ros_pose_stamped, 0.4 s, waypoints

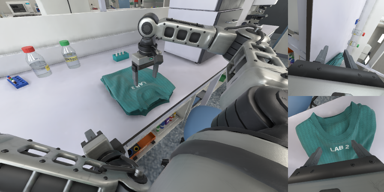R 404 -369 118, 8 -2 -100, 13 99 -1, 95. L 321 -69 73, 89 -3 -45, 45 1 89, 49. Base. Head -45 41. Camera 100 -59 395, 54 -53 -66, -70 -71 0
right_pose: {position: {x: 0.4041, y: -0.3687, z: 0.1184}, orientation: {x: 0.063, y: 0.997, z: -0.007, w: 0.040}}
right_gripper: {position: 0.0949}
left_pose: {position: {x: 0.3211, y: -0.0690, z: 0.0731}, orientation: {x: 0.606, y: 0.599, z: 0.358, w: 0.382}}
left_gripper: {position: 0.0494}
base: {forward: 0.0000, left: 0.0000, turn_left: 0.000}
head: {pan: -0.778, tilt: 0.720}

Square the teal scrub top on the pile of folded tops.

right_pose: {position: {x: 0.3631, y: -0.3639, z: 0.1245}, orientation: {x: 0.063, y: 0.997, z: -0.007, w: 0.048}}
right_gripper: {position: 0.0859}
left_pose: {position: {x: 0.3209, y: -0.0688, z: 0.0731}, orientation: {x: 0.606, y: 0.599, z: 0.358, w: 0.382}}
